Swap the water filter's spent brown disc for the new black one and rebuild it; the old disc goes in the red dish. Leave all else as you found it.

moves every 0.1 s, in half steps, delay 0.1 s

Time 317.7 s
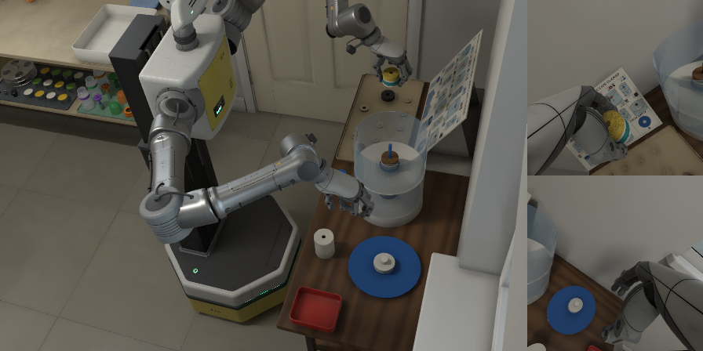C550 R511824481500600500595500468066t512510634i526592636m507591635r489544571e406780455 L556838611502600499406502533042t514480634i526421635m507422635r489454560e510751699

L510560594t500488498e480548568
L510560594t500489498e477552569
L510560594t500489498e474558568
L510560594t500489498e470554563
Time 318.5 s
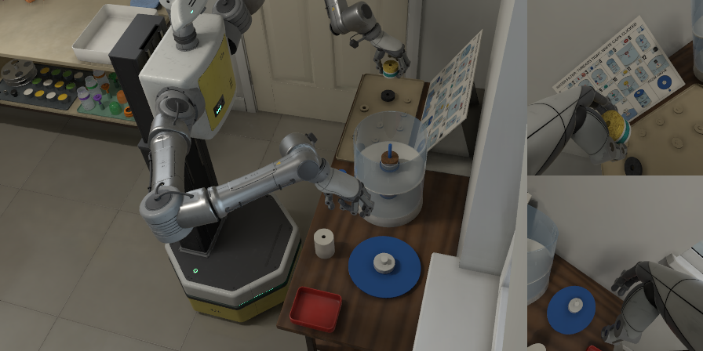C550 R511824482500600500595500468066t512510634i526592636m507591635r489544571e406780455 L561866651502600499405502532042t514480634i526421635m507422635r489454560e497772728

L506586561t500489498e497550518
L504586543t500489498
L500580525t500489498
L499562511t500489498
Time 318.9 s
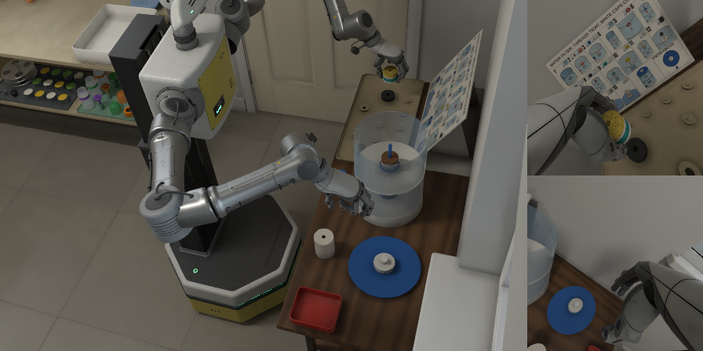C550 R511824482500600500595500468066t512510634i526592636m507591635r489544571e406780455 L563881661502600499405502532042t514480634i526421635m507422635r489454560e497780731

L499538503t500489498
L498516501t500489498
Lt500489498
Lt500489498
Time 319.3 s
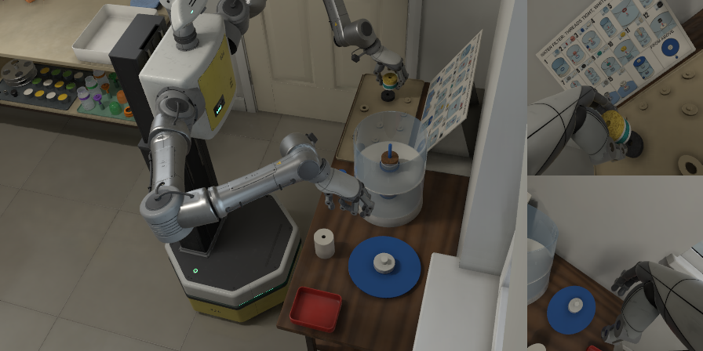C550 R511824482500600500595500468066t512510634i526592636m507591635r489544571e406780455 L563889662502600499405502532042t514480634i526421635m507422635r489454560e499786730

Lt500489498
Lt500489498
Lt500489498
L497496499t500489498
Lt500489498
Lt500489498
L497498499t500489499
Lt500489499
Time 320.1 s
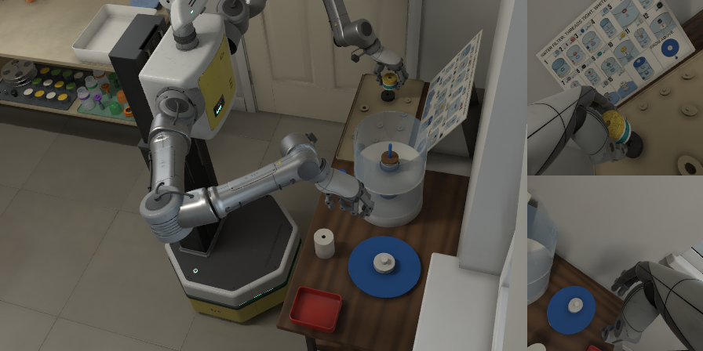C550 R511824482500600500595500468066t512510634i526592636m507591635r489544571e406780455 L563889661502600499405502532042t514480634i526421635m507422635r489454560e499786730

L496500501t500488498
L495512504t500488498
L492528509t500488498
L491540509t500489498
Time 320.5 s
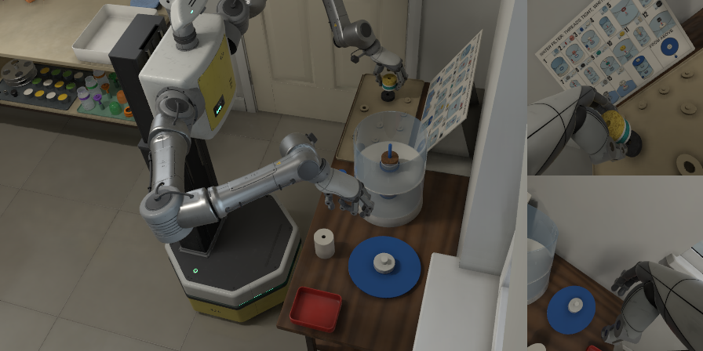C550 R511824482500600500595500468066t512510634i526592636m507591635r489544571e406780455 L562892662502600499405502532042t514480634i526421635m507422635r489454560e499788730

L492544507t500489498
L495540504t500489498
L496530501t500489498
L498516501t500488498
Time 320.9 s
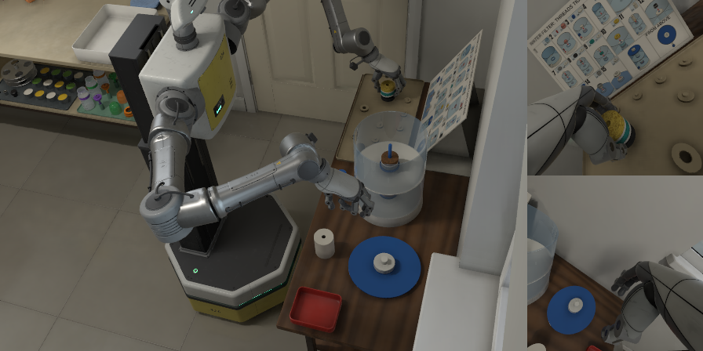C550 R511824482500600500595500468066t512510634i526592636m507591635r489544571e406780455 L561899663502600499405502532042t514480634i526421635m507422635r489454560e500793730

Lt500488498
Lt500489498
Lt500489498
R499498503t500501500m500499500 L498502501t500490498i499505499m500504499
